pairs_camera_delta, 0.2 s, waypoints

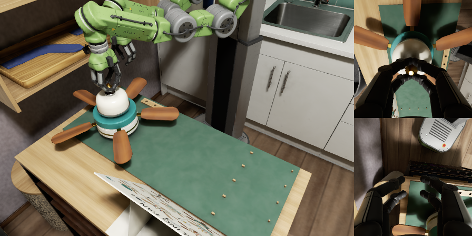R -249 -277 1237, 3 72 69, 89 29 -35, 31, tips 18 -24 146, 18 23 146, -18 23 146, -18 -23 146. L -247 -116 947, 3 72 70, 62 -56 55, 0, tips 19 4 145, 18 -7 146, -18 -8 144, -18 3 144. Base. Camera 786, -3 -72 -69

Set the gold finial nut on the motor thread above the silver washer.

R: position x=+0 y=+0 z=+0 grip=+1 thumb thumb_x=+0 thumb_y=+0 thumb_z=+0 index index_x=+0 index_y=+0 index_z=+0 middle middle_x=+0 middle_y=+0 middle_z=+0 ring ring_x=+0 ring_y=+0 ring_z=+0 | L: position x=+1 y=+2 z=+0 thumb thumb_x=+0 thumb_y=-14 thumb_z=-8 index index_x=+0 index_y=+23 index_z=-13 middle middle_x=+0 middle_y=+18 middle_z=-9 ring ring_x=+0 ring_y=-19 ring_z=-11 | base forward=+0 left=+0 turn_left=+0.0
